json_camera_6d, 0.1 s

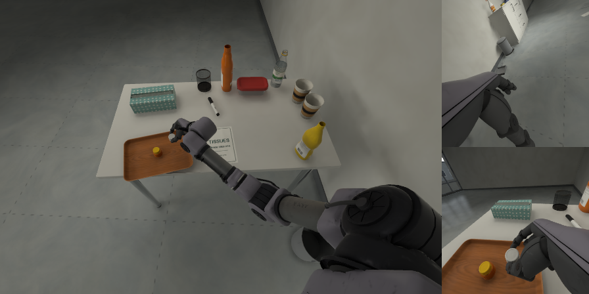R -208 -45 845, -63 53 57, -13 -79 60, 14, tips 15 27 124, 22 66 125, 5 45 63, -12 43 55, -28 40 51. L -383 742 523, -9 52 85, -67 -66 33, 96, tips 15 12 123, 26 -105 124, 5 -106 125, -16 -106 122, -40 -102 103. Base. Head -53 58. Camera 1524, 0 -52 -85
{"right": {"position": [-0.208, -0.045, 0.845], "rotation": [-0.763, -0.307, -0.568, -0.127, -0.792, 0.598], "gripper": 0.014, "thumb": [0.015, 0.027, 0.124], "index": [0.022, 0.066, 0.125], "middle": [0.005, 0.045, 0.063], "ring": [-0.012, 0.043, 0.055], "little": [-0.028, 0.040, 0.051]}, "left": {"position": [-0.383, 0.742, 0.523], "rotation": [-0.736, 0.538, -0.410, -0.671, -0.663, 0.334], "gripper": 0.096, "thumb": [0.015, 0.012, 0.123], "index": [0.026, -0.105, 0.124], "middle": [0.005, -0.106, 0.125], "ring": [-0.016, -0.106, 0.122], "little": [-0.040, -0.102, 0.103]}, "base": [0.000, 0.000, 0.000], "head": [-0.923, 1.018]}

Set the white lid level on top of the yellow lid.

{"right": {"position": [-0.223, -0.036, 0.841], "rotation": [-0.761, -0.272, -0.589, -0.180, -0.784, 0.594], "gripper": 0.000, "thumb": [0.017, 0.038, 0.122], "index": [0.021, 0.055, 0.122], "middle": [0.005, 0.045, 0.063], "ring": [-0.012, 0.043, 0.055], "little": [-0.027, 0.040, 0.051]}, "left": {"position": [-0.383, 0.742, 0.523], "rotation": [-0.736, 0.539, -0.409, -0.671, -0.663, 0.333], "gripper": 0.096, "thumb": [0.015, 0.012, 0.123], "index": [0.026, -0.105, 0.124], "middle": [0.005, -0.106, 0.125], "ring": [-0.016, -0.106, 0.122], "little": [-0.040, -0.102, 0.103]}, "base": [0.000, 0.000, 0.000], "head": [-0.923, 1.018]}
